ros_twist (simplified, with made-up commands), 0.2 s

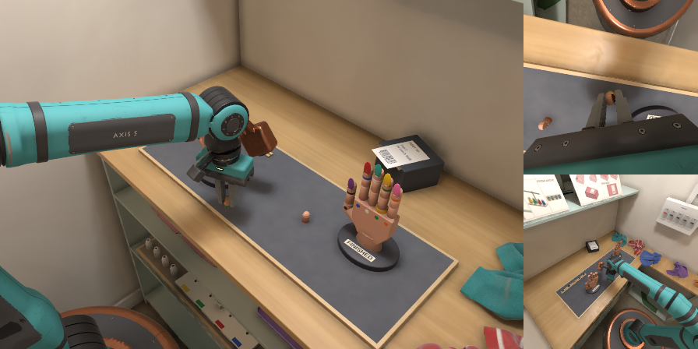R 472 46 907, 0 0 -100, -65 76 0, 17. Camera 224 -632 1604, 33 68 -66, 90 -44 0

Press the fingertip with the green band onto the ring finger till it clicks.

twist: {linear: {x: 0.017, y: 0.043, z: 0.227}, angular: {x: 0.00, y: 0.00, z: 0.36}}
gripper: {position: 0.000}
